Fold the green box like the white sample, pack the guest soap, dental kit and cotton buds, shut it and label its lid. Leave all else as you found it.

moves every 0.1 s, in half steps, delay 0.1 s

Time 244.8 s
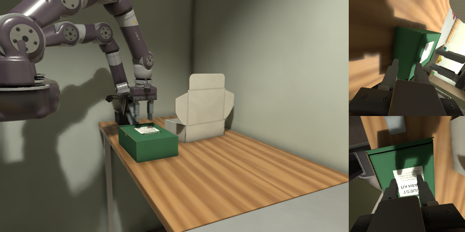C512 R471554485498600505589500545044e446444447 L457560513537557427526418449038e417467534

R525440446 L485430528
R524444449 L486436525
R515464467 L492460514
L497486503
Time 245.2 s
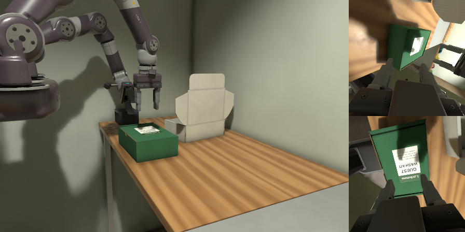C512 R476542475498600506589500545060e446433437 L454546520538557427526418449060e410456534

hold
R501502498498500499500
hold
hold
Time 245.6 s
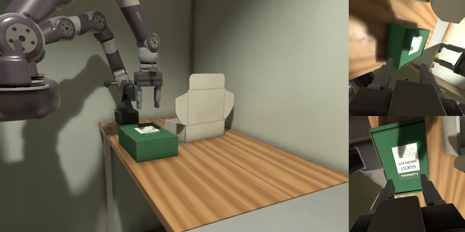C512 R476541474498600505589500545060e446432436 L454546520537557427526418449060e410455534

hold
hold
R499502497
hold
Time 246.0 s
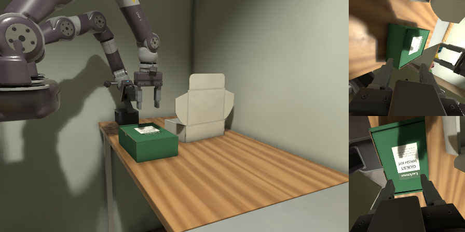C512 R476541474498600504589500545060e446432436 L454546520537557427526418449060e410455534

R499502497
hold
hold
hold
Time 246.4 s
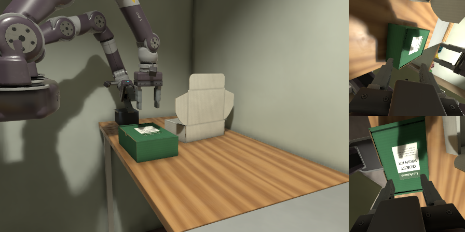C512 R476541474498600504589500545060e446432436 L454546520537557427526418449060e410455534

done
